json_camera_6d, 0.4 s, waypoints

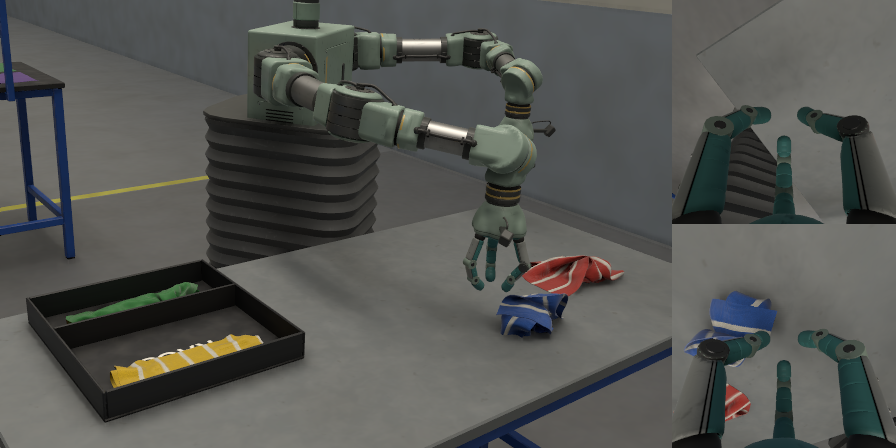R 280 101 1415, -4 94 35, -82 -23 52, 37, tips 0 -26 146, 23 13 147, -23 13 147. L 426 -117 1940, -5 94 35, 66 29 -70, 35, tips 0 26 147, 22 -13 147, -22 -13 147. Base. Camera 655, 4 -94 -34
{"right": {"position": [0.280, 0.101, 1.415], "rotation": [-0.565, 0.262, -0.782, -0.824, -0.229, 0.519], "gripper": 0.037, "thumb": [0.000, -0.026, 0.146], "index": [0.023, 0.013, 0.147], "middle": [-0.023, 0.013, 0.147]}, "left": {"position": [0.426, -0.117, 1.940], "rotation": [0.753, -0.195, 0.628, 0.656, 0.290, -0.697], "gripper": 0.035, "thumb": [0.000, 0.026, 0.147], "index": [0.022, -0.013, 0.147], "middle": [-0.022, -0.013, 0.147]}, "base": [0.000, 0.000, 0.000]}

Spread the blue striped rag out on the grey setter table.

{"right": {"position": [0.276, 0.094, 1.416], "rotation": [-0.565, 0.262, -0.782, -0.824, -0.222, 0.521], "gripper": 0.037, "thumb": [0.000, -0.026, 0.146], "index": [0.023, 0.013, 0.146], "middle": [-0.023, 0.013, 0.146]}, "left": {"position": [0.422, -0.122, 1.942], "rotation": [0.753, -0.197, 0.627, 0.656, 0.284, -0.699], "gripper": 0.035, "thumb": [0.000, 0.026, 0.147], "index": [0.022, -0.013, 0.147], "middle": [-0.022, -0.013, 0.147]}, "base": [0.000, 0.000, 0.000]}
